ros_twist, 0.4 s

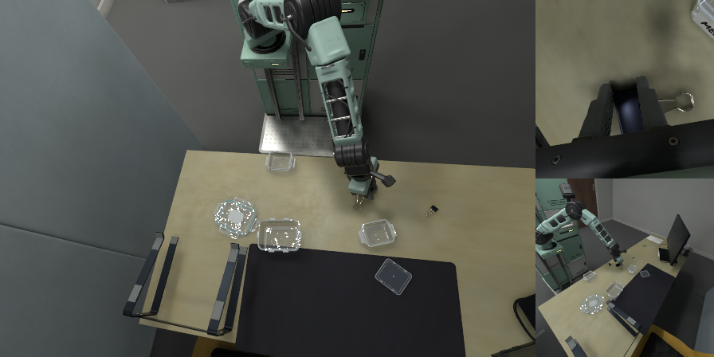R 727 269 19, 11 35 -93, 96 -29 0, 26. Camera 1060 143 908, -36 -21 -91, -14 97 -17

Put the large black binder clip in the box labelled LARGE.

twist: {linear: {x: 0.011, y: -0.014, z: 0.042}, angular: {x: 0.00, y: 0.00, z: -0.07}}
gripper: {position: 0.019}
